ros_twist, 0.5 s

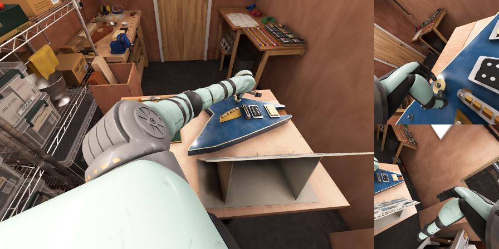R 340 38 574, 0 0 -100, 100 0 0, 81, tips 13 -10 103, 18 89 104, 3 90 105. L 590 510 51, -1 4 -100, -71 -70 -2, 17, tips 14 -19 91, 14 -58 91, 5 -38 53. Base. Head 60 49. Camera 33 70 605, 32 57 -75, 87 -50 0

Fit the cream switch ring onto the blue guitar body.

right_twist: {linear: {x: 0.000, y: -0.001, z: 0.000}, angular: {x: 0.00, y: 0.00, z: 0.00}}
right_gripper: {position: 0.081}
right_thumb: {thumb_x: 0.000, thumb_y: 0.000, thumb_z: 0.000}
right_index: {index_x: 0.000, index_y: 0.000, index_z: 0.000}
right_middle: {middle_x: 0.000, middle_y: 0.000, middle_z: 0.000}
left_twist: {linear: {x: 0.000, y: 0.000, z: -0.019}, angular: {x: 0.00, y: 0.00, z: 0.00}}
left_gripper: {position: 0.001}
left_thumb: {thumb_x: 0.000, thumb_y: 0.000, thumb_z: 0.000}
left_index: {index_x: 0.000, index_y: 0.000, index_z: 0.000}
left_middle: {middle_x: 0.000, middle_y: 0.000, middle_z: 0.000}
cmd_vel: {linear: {x: 0.000, y: 0.000}, angular: {z: 0.000}}
head: {pan: 0.00, tilt: 0.00}
